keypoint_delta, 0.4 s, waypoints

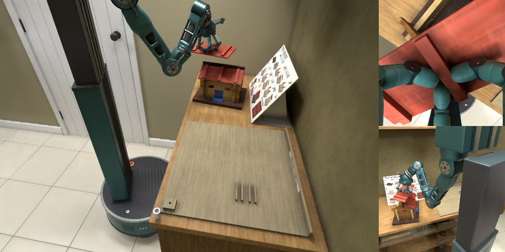R 104 423 1160, 22 96 16, -9 19 -98, 14, tips 0 -13 133, 18 10 137, -11 6 135. Base. Camera 704, 0 62 78, 100 0 0

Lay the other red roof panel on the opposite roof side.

R595547605457513396464492423t500503497i484491489m509495492 B500500500
